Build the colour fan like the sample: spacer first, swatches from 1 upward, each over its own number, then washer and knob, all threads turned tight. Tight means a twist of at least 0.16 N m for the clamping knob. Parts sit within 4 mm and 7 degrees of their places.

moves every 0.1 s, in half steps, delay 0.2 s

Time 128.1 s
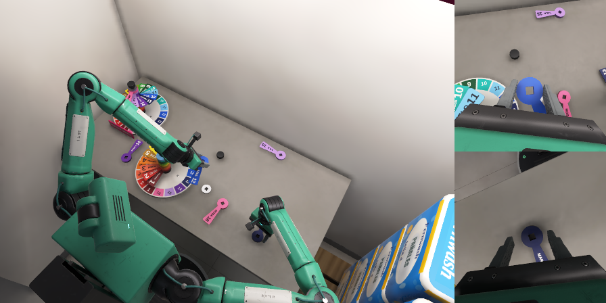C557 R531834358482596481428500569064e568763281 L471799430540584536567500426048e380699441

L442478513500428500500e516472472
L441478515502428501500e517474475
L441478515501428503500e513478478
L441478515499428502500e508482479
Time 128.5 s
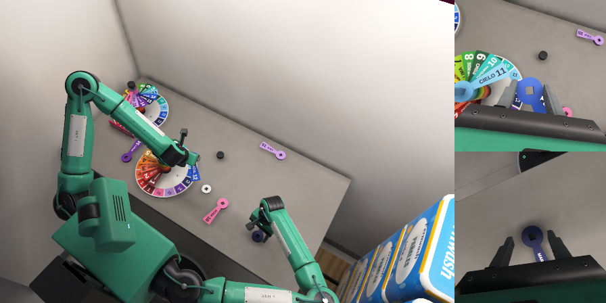C557 R531834358482596481428500569064e568763281 L459794433517584551595499469048e382694436

L439480514500428500500e504484484
L439480514500430500500e499486488
L436480515500432500500e493490492
L431480517500434500500e480492495
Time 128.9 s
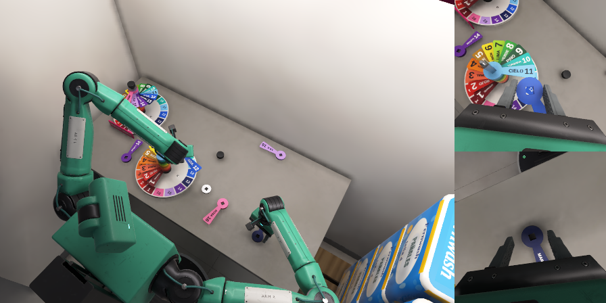C557 R531834358482596481428500569064e568763281 L447790436489584553598500520048e382690433

L428482518500444500500
L427488517499454502500
L432498515499470502500e453518523
L442506513502482501500e453532537
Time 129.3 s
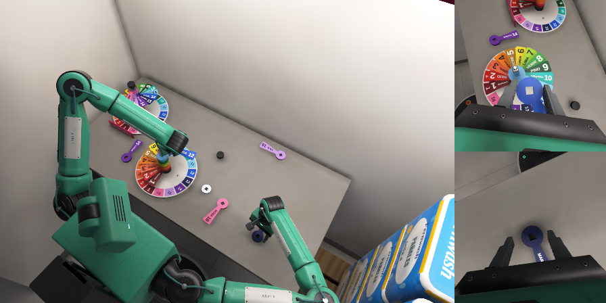C557 R531834358482596481428500569064e568763281 L434786440467584543580500560048e375688432

L460510509500492500500e464534536
L477508506500496500500e479526523
Le494514513
L496500498
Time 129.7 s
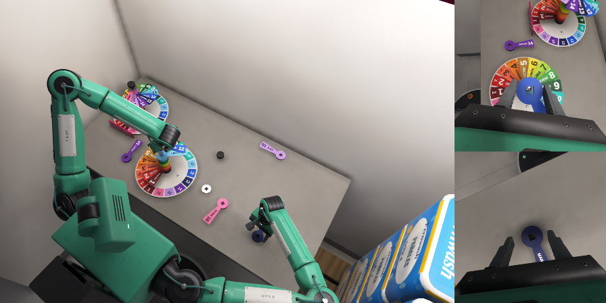C557 R531834358482596481428500569064e568763281 L424788442462584538572501569048e367694438

hold
hold
hold
hold
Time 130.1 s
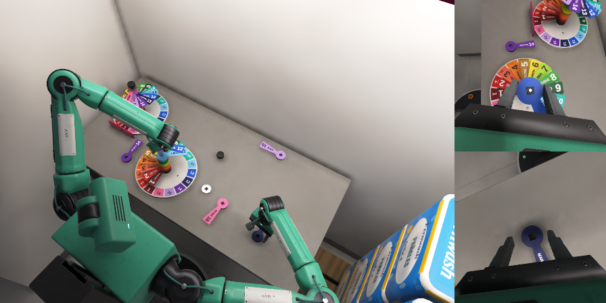C557 R531834358482596481428500569064e568763281 L423788442462584539572501570048e366694439

L497500501
hold
L498500499
hold
L498498499
hold
R497508501 L497502501
R497522501501502498500 L499510502501498498500
R497532501 L499516502
R497534501 L498518499
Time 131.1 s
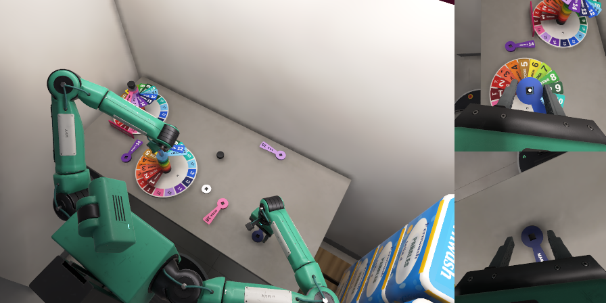C557 R531835358482596481428500569064e568764281 L423789443462584539572501570048e367695439

R497530501 L496518498
R498522499500500500496 L496520498e509522518
R498510499 L498524499e510526521
R497504501500500500482 L497532501e515524519
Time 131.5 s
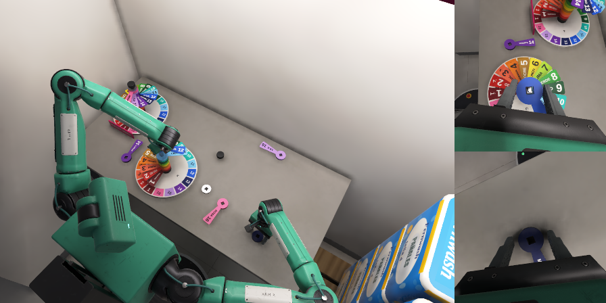C557 R531842358482597481428500570064e568766282 L423793443462584539571500570048e369697441

L498544499e515540528
L498554499e514558538
L498552499e513556536
R498500499500500500493 L498538499e509542527
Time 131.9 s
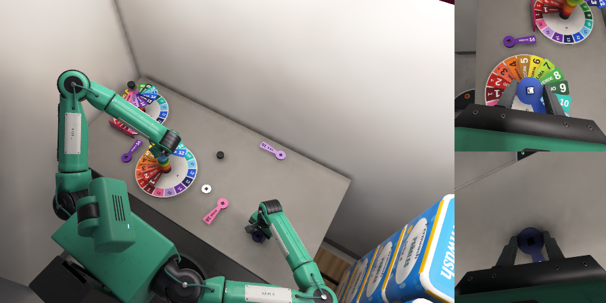C557 R531843358482597481428500570048e568767282 L423801443462584539571500570048e371705447

R496500498500500500504 L496520498e506526514
L496506498500500500516e501512507
R494490499
R489476504
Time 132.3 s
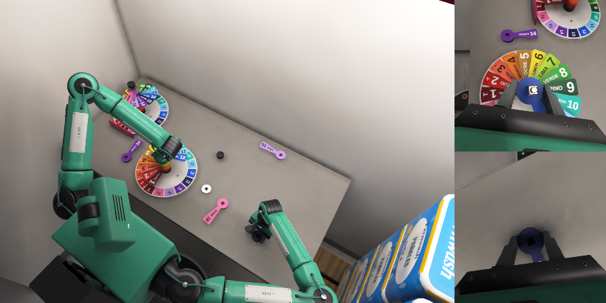C557 R531843358482597481428500570048e568767282 L423807443462584539571500570048e372711450

R472454520500502500500
R451436536500506500500
R432426551500514500500e503474566 L501488498e502504501
R420424561500520500500 L504474496e499488493
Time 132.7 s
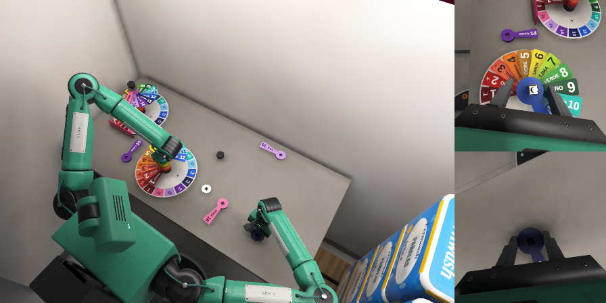C557 R528839360482596481429500570048e568766284 L423808443461584538571500570064e372711451

R417426563500528500500 L500462504
R418430562500536500500 L494456521500502500500
R418436562502542501500 L477466546499512497500e433506504
R419440562502542501500 L458484571496528496500e392544520
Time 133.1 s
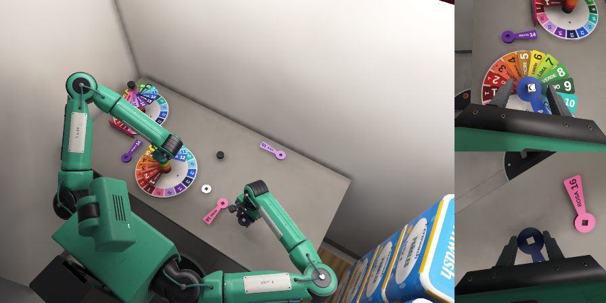C557 R513824372480597484439501579048e568760299 L424803443462584538571500570064e371709449

R417440563502544501500 L443502579494542495500e357580527
R417442563499544502500 L438512574491552496500e346596517
R418442562499544502500 L436520562489558495500e343604497
R419444560500542500500 L435524550489562495500e341612478
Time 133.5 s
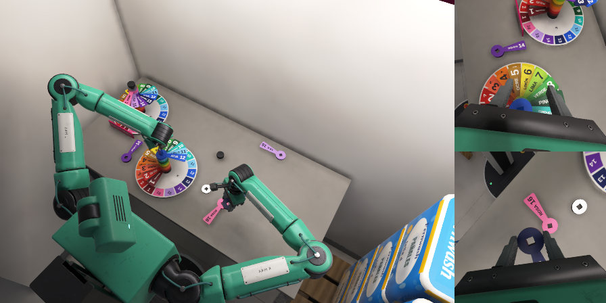C557 R495810387475597492470500595048e564753319 L416800457474587542585500552064e342721452

R421446559502542501500 L432530537490562497500e352606461
R420446561502544501500 L428536529489562499500
R420448561502544501500e452452574 L429544512488562501500
R420450561500542500500e444450575 L431550499487562503500
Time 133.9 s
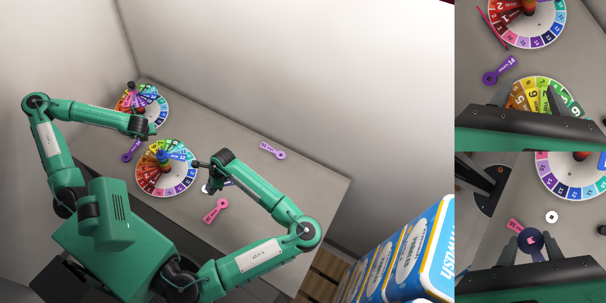C557 R478798400474597499500501600048e556744336 L402806468496591541599500511064e310743445

R419454562500542500500e439452572 L434554485488562505500
R419456562502544501500e434454570 L439556474488562505500
R417458563502544501500e428456567 L445558468488558505500
R417462563502542501500e422458566 L450558466490552506500
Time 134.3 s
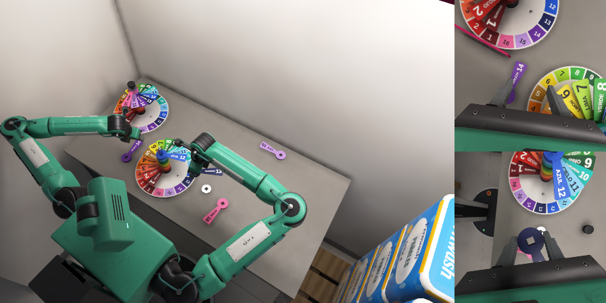C557 R461788414475597507531501595048e543733351 L388817467511594531594500466064e290759429

R413470566502540501500e413462566 L454556468493540505500e465526449
R412478568502538501500 L460550473496526504500
R413494566502530501500 L467538481496514503500
R419514562502522501500 L479524492
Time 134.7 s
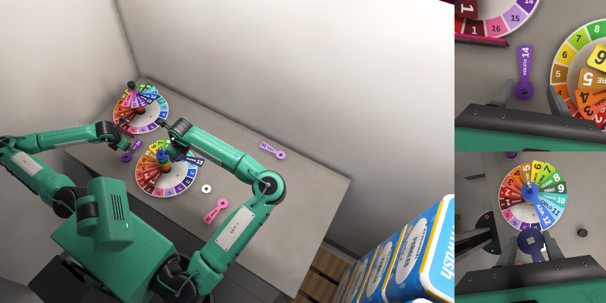C557 R445782426478597513555501583048e531726362 L379828462517596522579500439064e283766419

R436532551502514501500 L488512496500502500500
R455540536500508500500
R473534522500504500500
R483522512
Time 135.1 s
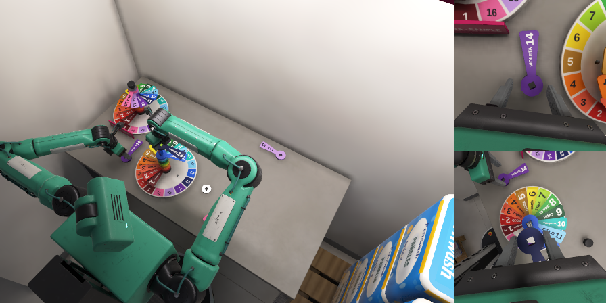C557 R427785441481597517569501572048e511727375 L374834460517597519575500434064e280767414

R491510504502500501500
hold
hold
hold
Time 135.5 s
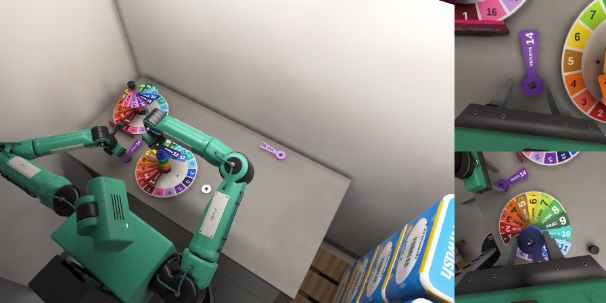C557 R423790444481597517570502571048e508728377 L374834460517597519575500434064e280767414

hold
L501498498
R504498496 L504498497
hold
R503500495 L502496496
hold
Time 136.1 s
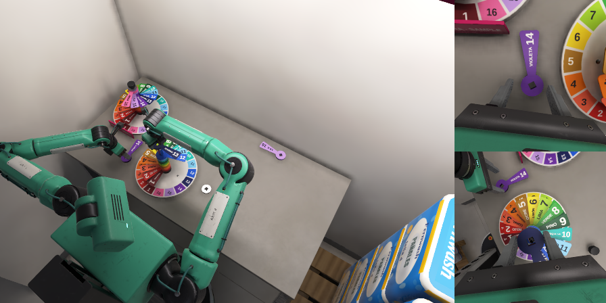C557 R424790444481597517570501571048e508728377 L374834460517597519575500434064e280767414

hold
R504502493 L503510495
R505510489500502500500 L506520492500498500500
R506516492 L507528495
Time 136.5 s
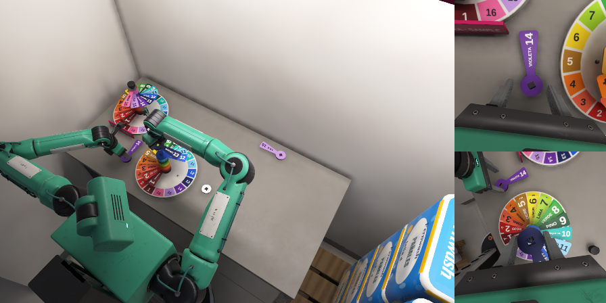C557 R424790443481597517570501571048e509729377 L374834460517597519575500434064e280767414

R503516495 L504528496
R502516496 L502524496
R500518496 L499514497502500501496
R500522496 L501506498
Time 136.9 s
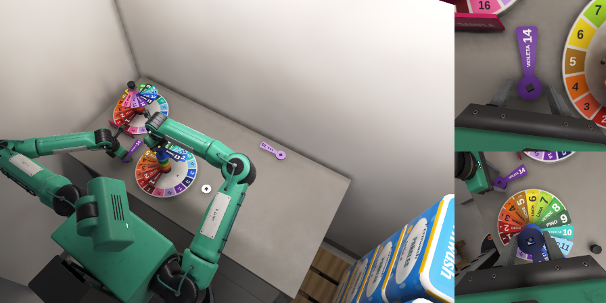C557 R424793442481597517571502571048e510730377 L376840459517597519576499435064e281766417

R501528498 L502502496500500500482
R502540496
R502546496
R502540496501500498500
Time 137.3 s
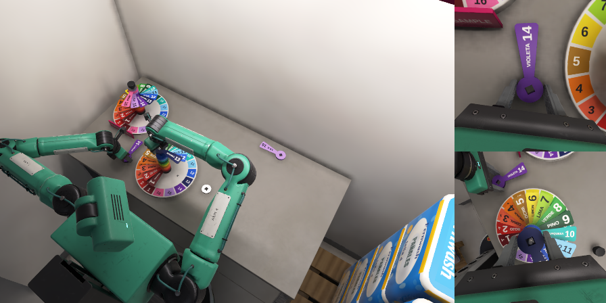C557 R424799442481597518571501571048e510733378 L376842459517597519576500435049e282766417

R502528496 L499498497500500500493
R502512496
R502504496500500500516 L501496498500500500504
L502484496
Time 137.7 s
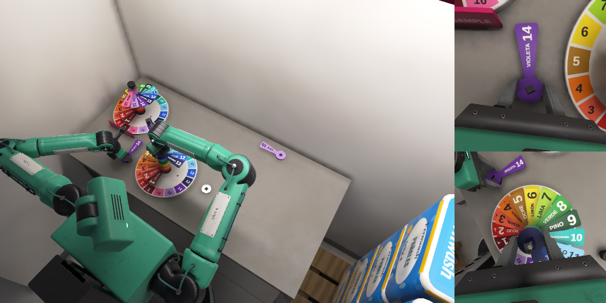C557 R424806442481597518571501571048e510736379 L375842459517597519576500435048e282766417

L501466498
L502438496500510500500
R501494494 L502414496500520500500
R509488487e505486494 L504404496500536500500
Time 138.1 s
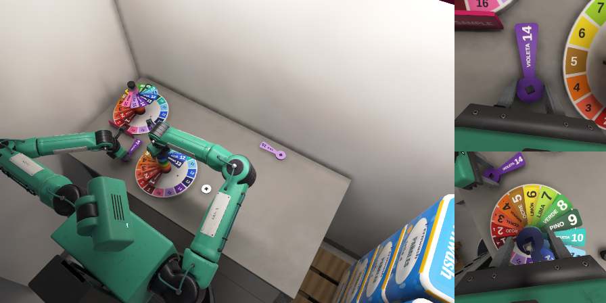C557 R424807442481597518571501571064e510736379 L376837459517597519575500434048e281766415

R525478481e519480485 L510406494500548500500
R555468479502504501500e544480471 L514412494500556500500
R584464480502510501500 L517418493500560500500
R608470489504520502500 L522420491500562500500
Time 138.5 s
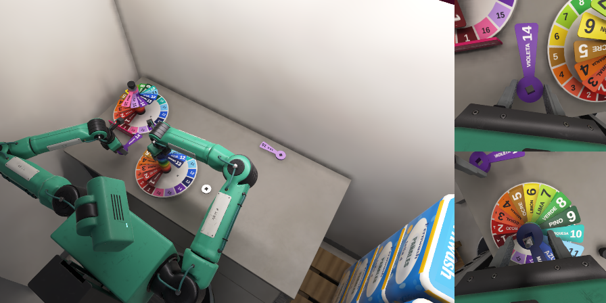C557 R428804440481597518571501571064e515733375 L377818458522597514554500416048e280767414

R617480498504530504500 L527424487500562500500
R615492506504542504500 L532426485500562500500
R608498512507550504500 L538430483500562500500
R601502513510554503500 L543434481498562499500
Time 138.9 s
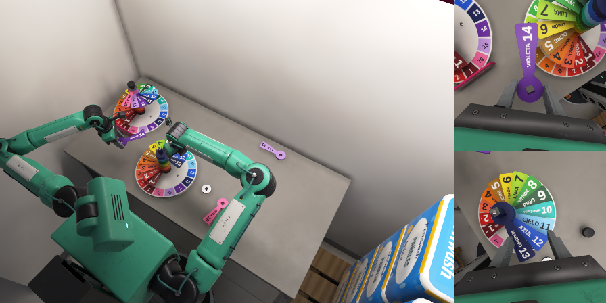C557 R447799439482596523580501560064e527730366 L381804457526597505517500402048e282765418

R597504513510556503500 L548440480498560499500
R596508514510558503500 L556446477500560500500
R597510515511558501500 L563454473500562500500
R597512515512558499500e513490478 L568466471500562500500e563450561
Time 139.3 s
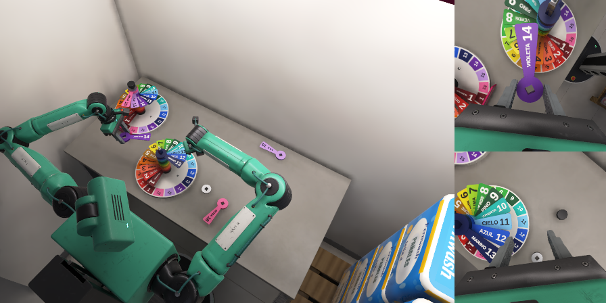C557 R469800442490594533596500527064e537728357 L389791454526596493473500404048e289758428

R597512515512558499500e510492485 L571476471500560500500e572450556
R596514514513558497500e506496492 L573484470500558500500e578454555
R596518514511558496500e503502499 L574494468498558499500e583460553
R596520514512558495500 L576506469498552499500
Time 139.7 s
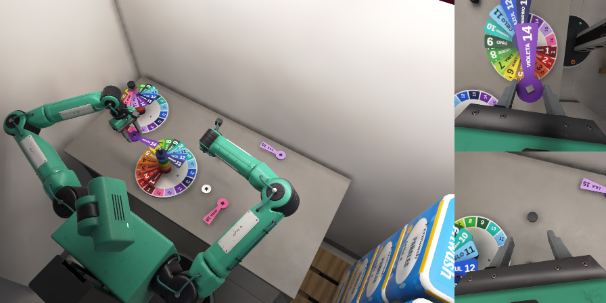C557 R489803446506591541599500485064e541727351 L403783448520597483434500425048e303748440

R595522516510558494500 L573516470500540500500
R593524515510558494500 L564520471500526500500
R593524515508558493500 L553520475501516498500
R591524514509556491500 L536516482501508498500
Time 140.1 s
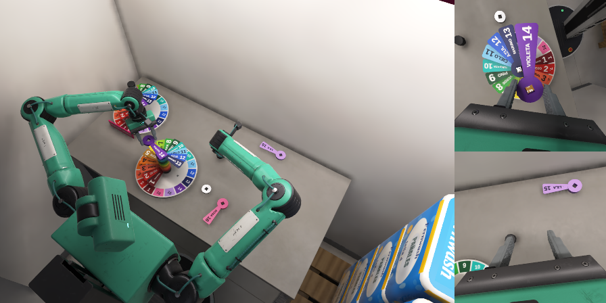C557 R509808449527587541584500445064e541727352 L418784443511596476411499454048e320741450

R591528514507558490500e478526536 L523510489
R589530514507558490500e472532542 L510504494
R587530514505556489500
R591536514503554490500
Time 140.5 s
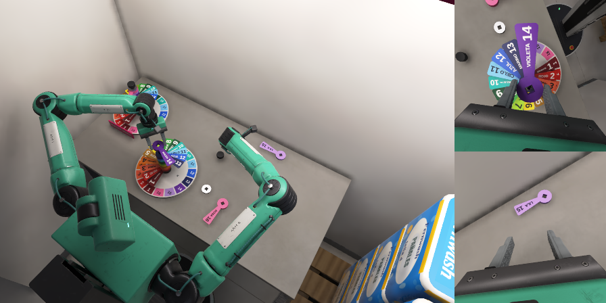C557 R531815454549583528550500413064e537734359 L427788439510596476408500461048e329741454

R595538516503550490500
R594542514502540492500
R588544513503530495500
R575540511502520496500
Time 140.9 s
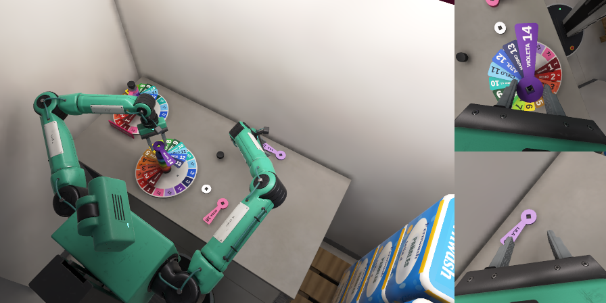C557 R548822457561579510518499402064e532742366 L427788439510596476408500461048e328741454

R561534508501510498500
R540524505501504498500
R524516501
R510506498
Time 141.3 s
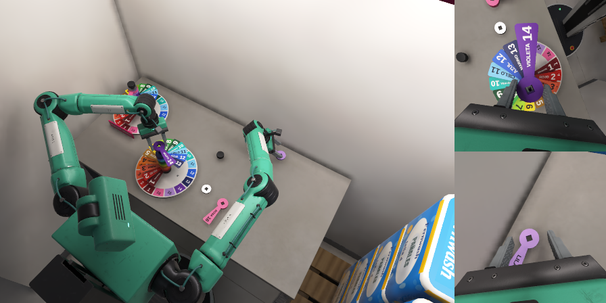C557 R565831460564577500500500400064e528756372 L427789439510596476408500461048e328741454

R504500497
hold
hold
hold
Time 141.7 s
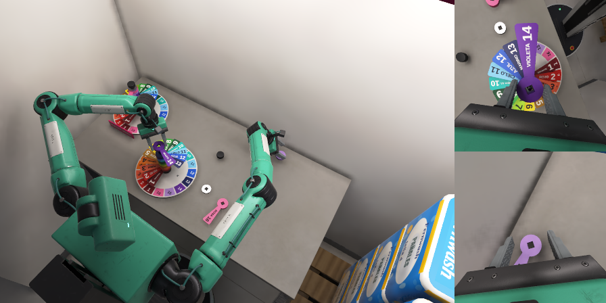C557 R567833460564577500500500400064e528757372 L427788439510596476408500461048e328741454

hold
hold
R497500496
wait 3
R500512500 L497502501500502500500e504496500
R501528503 L495508506
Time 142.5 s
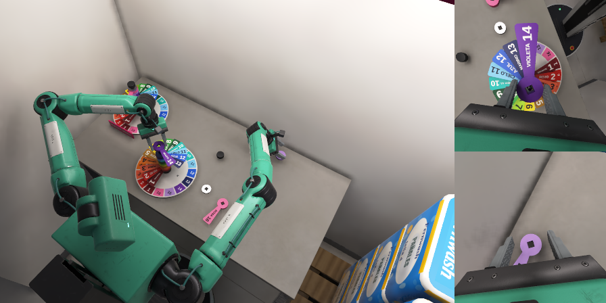C557 R567833460564577500501500400064e528757372 L427788439510596476408500461048e328741454

R499540502 L496512504
R502540501 L498516499
R500532500 L500516496
R499520497500500500496 L502516496
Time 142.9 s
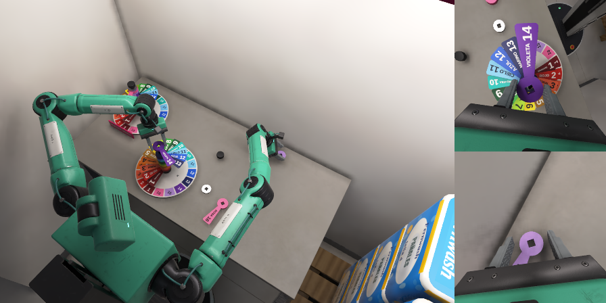C557 R567839461564577500500500400064e526761373 L426791440510596475408500461048e328741454

R500508496 L499518497
R500502496500500500481 L499522497
L500528496
L501536498
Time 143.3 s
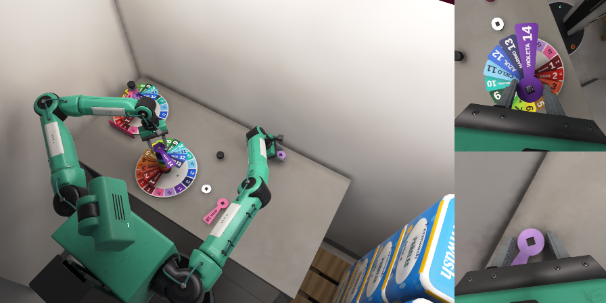C557 R567844461564577500500499400051e524766375 L426795440510596475408500462048e328742454

L501532498
L501522498
R502500496502500501504 L501510498
R499498497 L499504497500500500516
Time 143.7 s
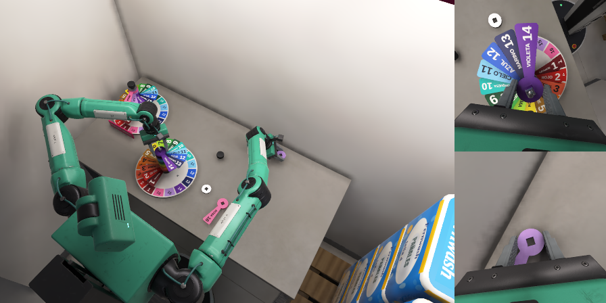C557 R567844461564577500500499400048e524766375 L426802440510596475408500462048e328746455

R494486495
R483470494
R455448491500496500500
R424438486500488500500 L499494497
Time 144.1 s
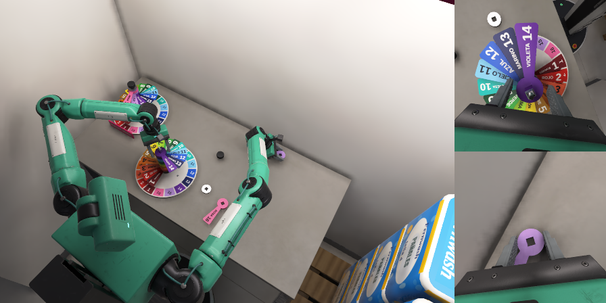C557 R566842461564577500500500400048e525765374 L426803440510596475408500462064e327746455

R405434484500476500500 L496486509
R399440483498466499500e513420479 L492480525
R399448483498456499500e514426476 L495480554e501494498
R403454485499450502500e517438471 L500486580e513492504
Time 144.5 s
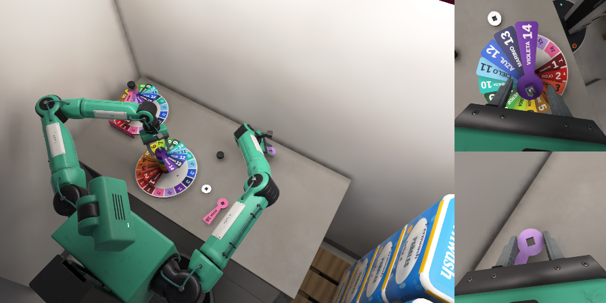C557 R550830459564577508513500401048e529751370 L425801442510596475408500461064e327746455

R407458485499446502500 L515510604e531502513
R409460486499442502500 L532536615e555512523
R409460486498440499500 L542556617502500501500e569518528
R408462487498442499500 L546562613e578522528
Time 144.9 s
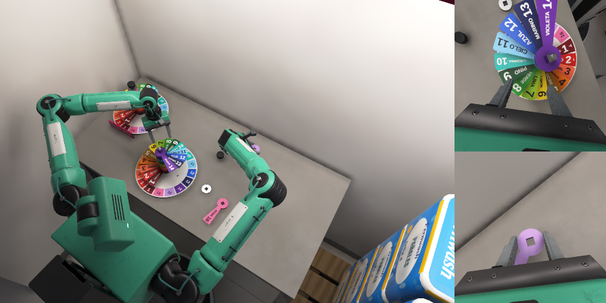C557 R528819456555577534552500415048e534734362 L428803464510596475408500462064e332746457

R406460486500442500500 L545562606e583524526
R404462486499442502500 L541558597
R407462485499440502500 L532544579
R405462484499440502500e508478479 L524532564
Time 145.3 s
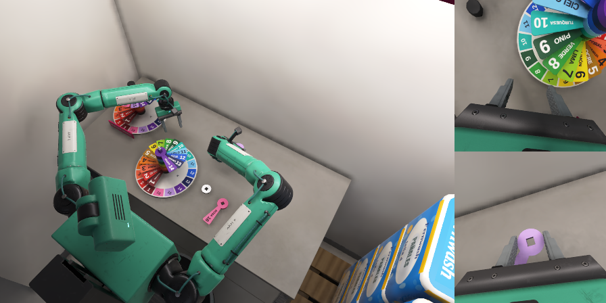C557 R508811454537577553582500443048e536726356 L437815486510596475408500462064e347750462

R404462486500440500500e504478482 L516518544
R404462486500442500500e503482486 L510510525502498501500
R403464485500442500500e501486489 L504504509
R403464483499440502500e496484494
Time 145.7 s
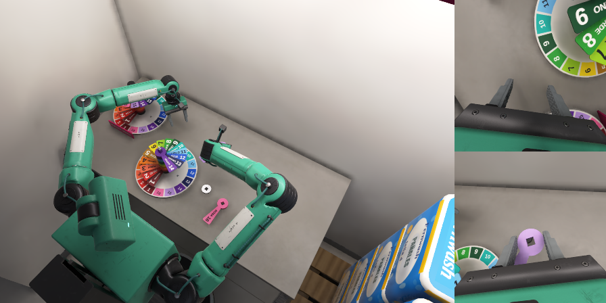C557 R491805452514577562598499478048e537722353 L440820497510596475408500461064e354753463

R405464484501440503500e492486498 L501498498
R403464485501440503500
R403466485499442502500
R403466485500442500500
